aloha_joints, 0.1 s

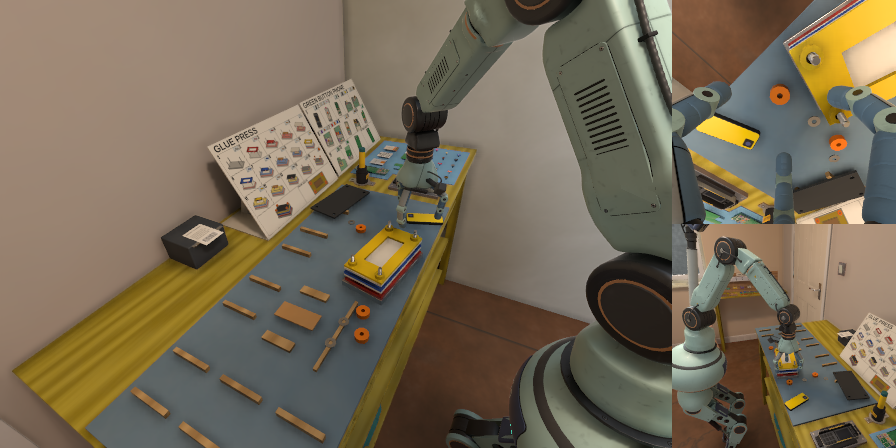R joints 39 23 108 9 43 -65, 347 -292 112, 0 0 -100, 94 34 0, 92, tips 0 -59 147, 45 25 147, -44 25 146. Torso joints 243. Base. Camera 160 396 575, 43 -70 -58, -87 -49 -5
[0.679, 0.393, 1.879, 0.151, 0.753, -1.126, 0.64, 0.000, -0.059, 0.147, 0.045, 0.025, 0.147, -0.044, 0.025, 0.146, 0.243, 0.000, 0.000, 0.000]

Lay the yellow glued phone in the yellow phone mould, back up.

[0.760, 0.477, 1.773, 0.162, 0.774, -0.955, 0.58, 0.000, -0.051, 0.147, 0.041, 0.023, 0.147, -0.040, 0.024, 0.146, 0.243, 0.000, 0.000, 0.000]
